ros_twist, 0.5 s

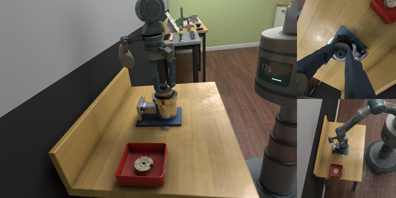R 638 -6 130, 0 0 -100, 100 -5 0, 34. Base. Camera 797 567 389, -18 -88 -45, -96 26 -14

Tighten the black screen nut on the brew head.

twist: {linear: {x: -0.018, y: 0.028, z: 0.000}, angular: {x: -0.01, y: 0.00, z: 2.23}}
gripper: {position: 0.034}
cmd_vel: {linear: {x: 0.000, y: 0.000}, angular: {z: 0.000}}
